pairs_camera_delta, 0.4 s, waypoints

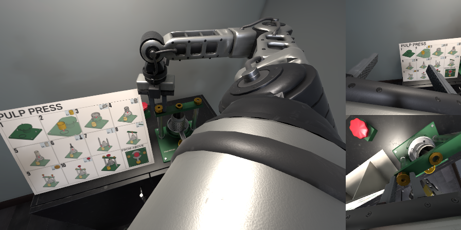R -50 -28 511, 0 68 73, 100 4 -4, 29. L -404 88 99, -25 -38 89, 94 10 31, 110. Base. Head -57 47. Camera 556, 0 -68 -73

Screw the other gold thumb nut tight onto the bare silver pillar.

R: position x=-1 y=+0 z=-1 rotation rx=+0.0 ry=+33.6 rz=+35.9 grip=-6 | L: position x=+1 y=+0 z=+0 | base forward=+0 left=+0 turn_left=+0.0
